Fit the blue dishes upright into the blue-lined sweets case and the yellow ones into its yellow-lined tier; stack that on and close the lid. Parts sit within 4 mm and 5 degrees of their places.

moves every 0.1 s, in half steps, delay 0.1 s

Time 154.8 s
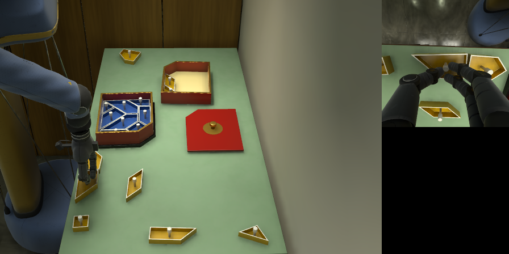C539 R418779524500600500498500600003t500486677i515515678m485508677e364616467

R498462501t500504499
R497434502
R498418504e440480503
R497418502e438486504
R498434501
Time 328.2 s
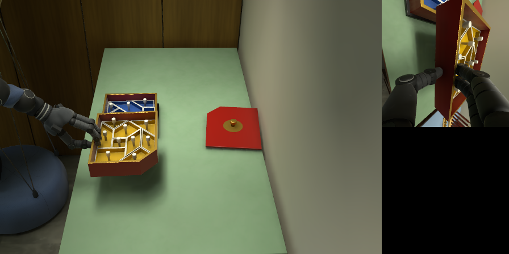C539 R423752541575566504566425505008t500482675i515513679m485513679e303607497

R491490594502500492500
R491490591
R491490591
R490490592504500491500
R489490595t500523491m500473485
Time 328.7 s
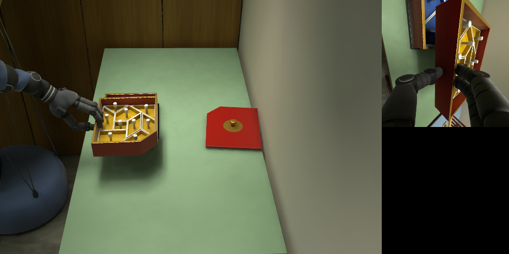C539 R421752565574567504567426505008t500482675i515513679m485513679e311612498

R491490594502498492500
R490490592
R491490591502500492500
R491492586
R492492581502500492500
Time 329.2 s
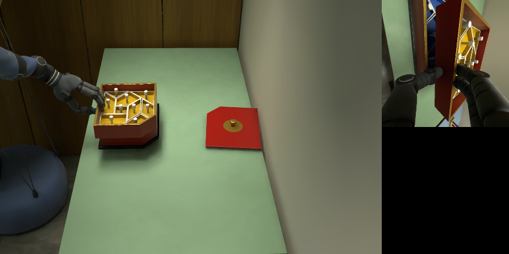C539 R419752589573568504568427504008t500482675i515513679m485513679e324622500

R491494572500500493500
R493494564500500493500
R494494554500498493500
R497494540
R499492524
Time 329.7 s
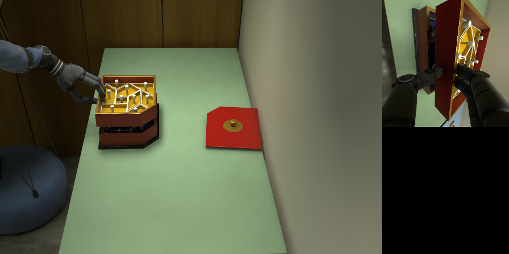C539 R417753605571570503570429506008t500482675i515513679m485513679e337632504

R499490513t500522491i500473484m500473484
hold
hold
hold
R502490503501500490500
hold
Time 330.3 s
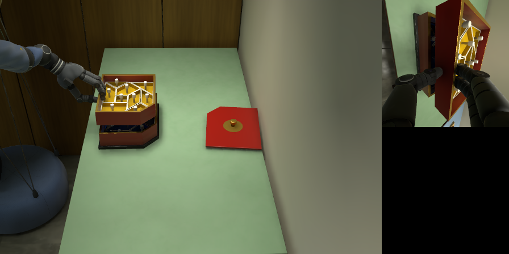C539 R416754607571570504570429506008t500482675i515513679m485513679e340634505

R501496502
R501502502
R503510501
R506516501
R502516503
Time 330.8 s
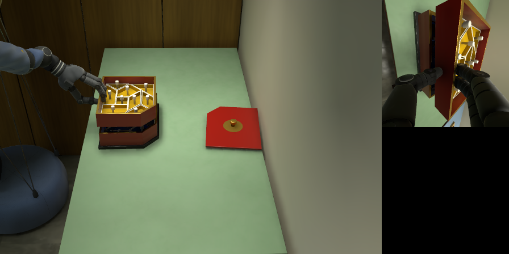C539 R417756607571570503570429506008t500482675i515513679m485513679e341636506

R499512503
R502504503
R503498505
R504494510t500522492i500472483m500472483
R505492508
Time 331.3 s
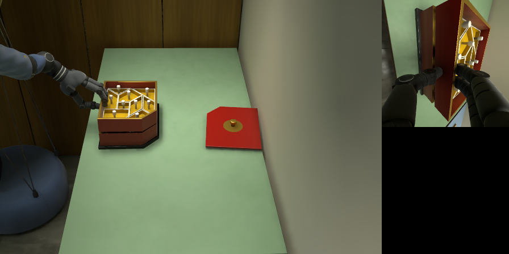C539 R418761607571570503570429506008t500482675i515513679m485513679e344639507

R505496508502500489500
R505500504504500488500
R504502502506500487500
R503502501
R503500501
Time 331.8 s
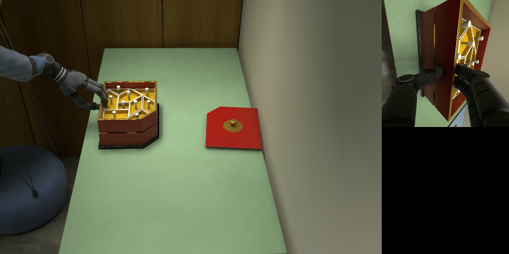C539 R418763608572569504569428505008t500482675i515512678m485512678e345641508

R503498501
hold
hold
R504504500500500500500t500511497i500485493m500485493
Rt500499500i500499500m500499500
Rt500498500i500501500m500501500
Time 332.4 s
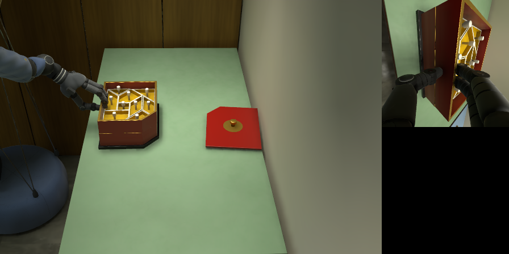C539 R418763608571571504570429504008t500482675i515513678m485513678e344640507

Rt500497500i500503500m500503500
R503502501t500496500i500504499m500504499
R503502501500500496500t500493501i500510499m500510499
Rt500492502m500508500
Rt500492502i500506500
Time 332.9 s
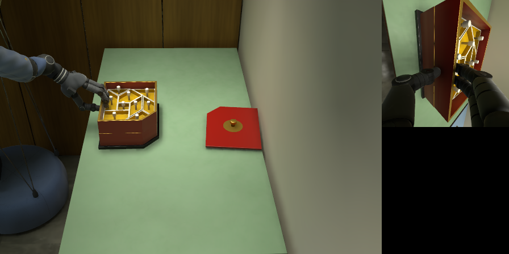C539 R418763608572569505569428504019t500476674i515518678m485518678e345641508

Rt500494502
Rt500496502
hold
Rt500501500
Rt500503499
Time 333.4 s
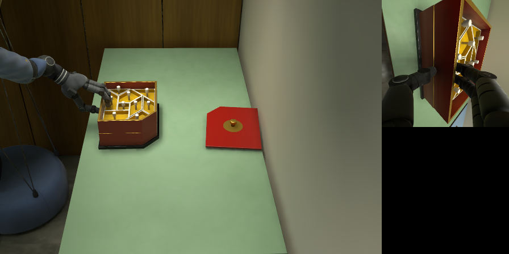C539 R419764608572569504569428504034t500467678i515524678m485523678e345641508

Rt500506499
hold
R494500502t500505500
hold
Rt500503500
hold
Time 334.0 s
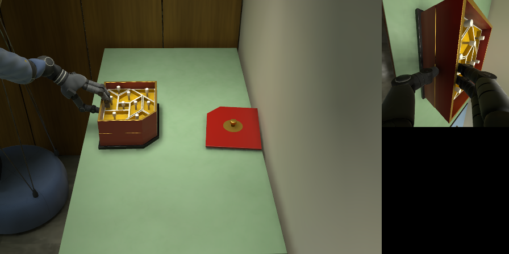C539 R418764608572569504569428504028t500473677i515524678m485523678e345642508

Rt500502499
hold
R497494502t500502499
R497490502
R498480501
R498468501
R498446501
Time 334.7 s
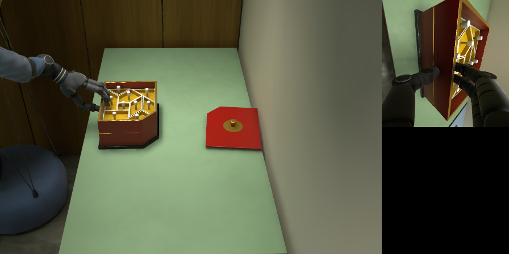C539 R418762608572569504569428504027t500474676i515524678m485523678e344641508

R498426504
R497418502
R497420502t500501500
R497436502
R499456503
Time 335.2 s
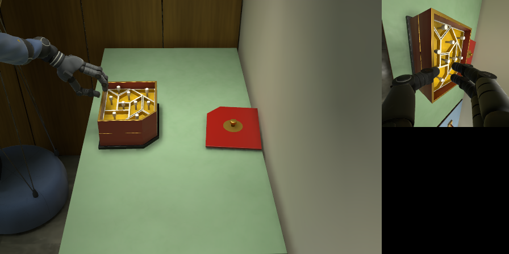C539 R418743608573569504569427504026t500475676i515524678m485523678e335630503

R498476501
R498490501
hold
hold
B501500500
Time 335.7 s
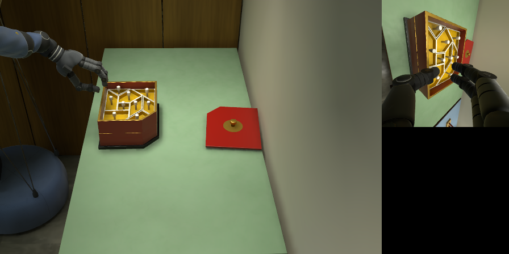C539 R418739608572569504569427504026t500475676i515524678m485523678e332626502

B508498500
B519496500
B531494500
B541492500
B547490500
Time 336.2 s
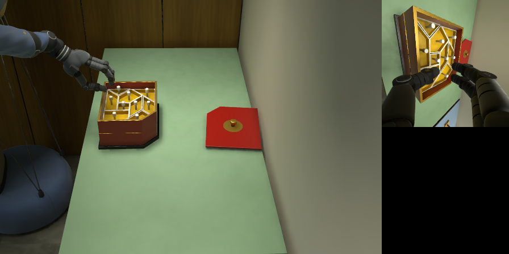C539 R427739608573569504568427504026t500475676i515524678m485523678e340626502

B547490500
B543491500
B535492500
B524495500
hold
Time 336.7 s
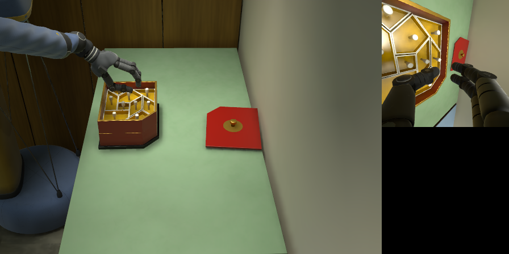C539 R451740608572569504569428504026t500475676i515524678m485523678e363626503

hold
R495496503498498501500t500499500i500501500m500501500
R511502502492492505500t500496500i500504500m500504500
R530506502485486510500
R539506501483482513500t500497500
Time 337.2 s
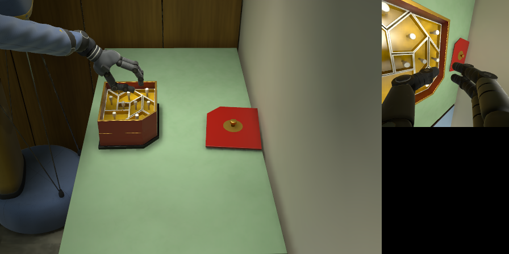C539 R453739609571571504570429510030t500473676i515526678m485525678e366626503

R539502501482478516500
R534500502480478517500
R536500501476476518500
R550502501472466523500
R567504500469458529500
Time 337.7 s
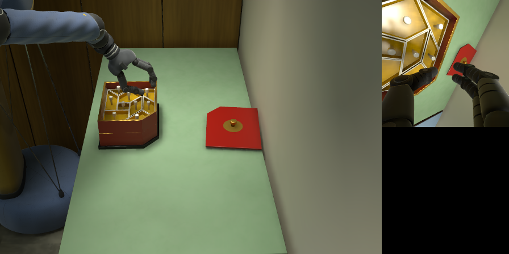C539 R463741609559580504574444537034t500471676i515528678m485527678e375628506

R572506502470454531500
R571506504472452530500
R570506503474450531500e590510549
R571504504476450529500
R573504506479448530500
